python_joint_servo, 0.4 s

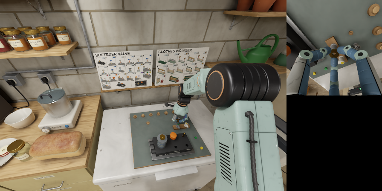R joints 11 32 96 2 45 47, 506 -105 93, 1 0 -100, 50 -86 0, 19, tips 0 -17 146, 15 8 147, -16 9 147. Torso joints 291. Base. Camera 56 197 704, 77 -12 -63, -15 -99 0
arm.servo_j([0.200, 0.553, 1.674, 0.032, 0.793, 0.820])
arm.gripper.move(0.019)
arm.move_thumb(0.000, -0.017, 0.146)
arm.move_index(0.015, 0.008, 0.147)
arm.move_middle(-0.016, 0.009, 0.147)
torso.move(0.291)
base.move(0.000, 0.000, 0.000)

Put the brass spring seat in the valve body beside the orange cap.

arm.servo_j([0.238, 0.336, 1.960, 0.040, 0.731, 0.775])
arm.gripper.move(0.004)
arm.move_thumb(0.000, -0.012, 0.144)
arm.move_index(0.009, 0.005, 0.144)
arm.move_middle(-0.009, 0.005, 0.144)
